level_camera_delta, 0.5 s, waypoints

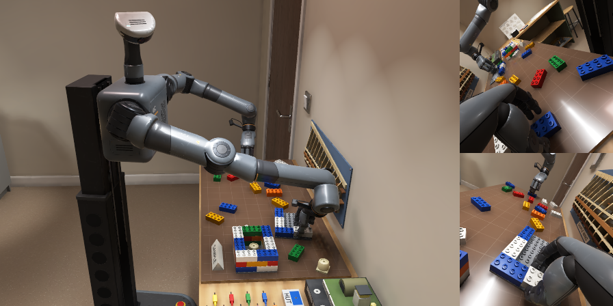R 254 780 1136, -22 98 2, 8 0 100, 28, tips 17 25 123, 26 69 125, 6 69 125, -13 42 58. L 85 778 1716, 1 100 0, 3 0 100, 42, tips 17 -17 124, 26 -76 125, 6 -76 125, -13 -40 67. Base. Camera 825, 1 40 92, 100 -2 0

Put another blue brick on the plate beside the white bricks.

R498504498499501500486t500507499i500497499m500496499r500499500 L502514498500501499471t500487500i499509500m500512500r500500500 B500500500
